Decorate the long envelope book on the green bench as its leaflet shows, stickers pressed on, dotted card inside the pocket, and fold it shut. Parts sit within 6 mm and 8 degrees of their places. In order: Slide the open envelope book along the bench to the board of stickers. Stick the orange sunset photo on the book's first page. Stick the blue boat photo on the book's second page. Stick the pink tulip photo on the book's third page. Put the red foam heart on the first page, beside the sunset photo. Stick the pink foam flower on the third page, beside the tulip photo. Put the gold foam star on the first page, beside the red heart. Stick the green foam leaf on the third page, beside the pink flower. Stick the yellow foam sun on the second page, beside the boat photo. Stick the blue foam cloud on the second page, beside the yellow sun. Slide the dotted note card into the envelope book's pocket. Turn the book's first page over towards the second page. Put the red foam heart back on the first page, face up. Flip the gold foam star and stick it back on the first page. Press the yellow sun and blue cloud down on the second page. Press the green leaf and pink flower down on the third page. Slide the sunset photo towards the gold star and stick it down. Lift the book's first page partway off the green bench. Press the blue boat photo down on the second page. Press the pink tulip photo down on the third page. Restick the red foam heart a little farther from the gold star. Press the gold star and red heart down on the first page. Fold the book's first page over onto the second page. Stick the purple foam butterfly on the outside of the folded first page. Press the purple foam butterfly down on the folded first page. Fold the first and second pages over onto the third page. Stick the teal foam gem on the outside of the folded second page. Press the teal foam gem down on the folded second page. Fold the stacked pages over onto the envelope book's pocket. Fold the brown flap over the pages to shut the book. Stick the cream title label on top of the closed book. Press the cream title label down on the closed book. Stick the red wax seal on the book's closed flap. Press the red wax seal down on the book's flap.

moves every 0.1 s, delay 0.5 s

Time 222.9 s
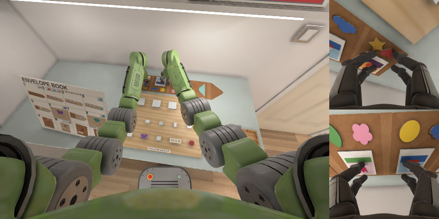C560 R509664403505595532401499517086t518449647i518550647m482551646r482449647e528607310 L458664396487595527410500456035t519525647i518474647m482475646r482525646e457614304 E500560

R503507498t501502500
R502503498
R502498498
R506491497501501500500i500503500 L498498500
R513485496502502501500t500499500 L496497500
R527488493503504503500i500499499 L495498499500501501500
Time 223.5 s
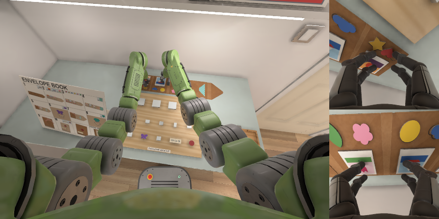C560 R509664403505595532401499517086t518449647i518551647m482551646r482449647e528607310 L458664397487595527410500456035t519525647i518474647m482475646r482525646e457614304 E500560

R541495491504507504500i500497499 L496500499
R550500490504509505500
R552500490504509505500 L500500499
R551500490504509505500
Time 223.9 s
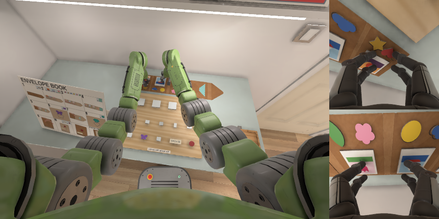C560 R510662401505595532401499517087t519451647i518553648m482551646r482449647e529608307 L458664396487596527410500456035t519525647i518474647m482474646r482525646e457614302 E500560

R550500490504509505500 L500500499
R550500490504509505500
R549500491504508505500
R542501492504507504500
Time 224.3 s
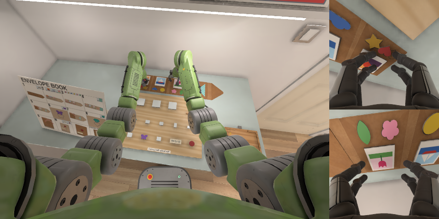C560 R528659398502593537404491527086t519450647i518551646m482551646r482449647e540618299 L456664396487595527410499457035t519525647i518474647m482475646r482525646e456614303 E500560

R532502494503506503500
R517507496
R504509498
R495507499500500500500
